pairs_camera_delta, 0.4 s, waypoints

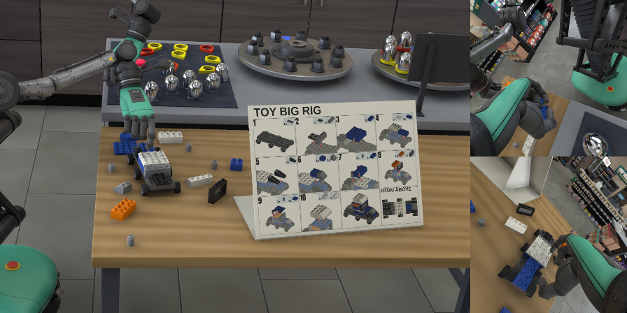R -231 -37 1961, -7 90 43, 43 41 -80, 39, tips 15 9 115, 15 85 117, 6 43 74, -10 41 66, -21 39 59. L -326 -196 2172, -9 88 47, 52 -36 77, 5, tips 18 -32 106, 18 -61 108, 7 -43 74, -10 -41 66, -22 -39 60. Base. Camera 969, 8 -89 -46

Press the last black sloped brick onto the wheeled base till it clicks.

R: position x=-1 y=+17 z=+8 rotation rx=+0.7 ry=+0.0 rz=+0.2 grip=+1 thumb thumb_x=+0 thumb_y=+0 thumb_z=+0 index index_x=+0 index_y=+0 index_z=+0 middle middle_x=+0 middle_y=+0 middle_z=+0 ring ring_x=+0 ring_y=+0 ring_z=-1 little little_x=-1 little_y=+0 little_z=-1 | L: position x=+0 y=+0 z=+0 grip=-1 thumb thumb_x=+0 thumb_y=+0 thumb_z=+0 index index_x=+0 index_y=+1 index_z=+0 middle middle_x=+0 middle_y=+0 middle_z=+0 ring ring_x=+0 ring_y=+0 ring_z=-1 little little_x=+0 little_y=+0 little_z=+0 | base forward=+0 left=+0 turn_left=+0.0
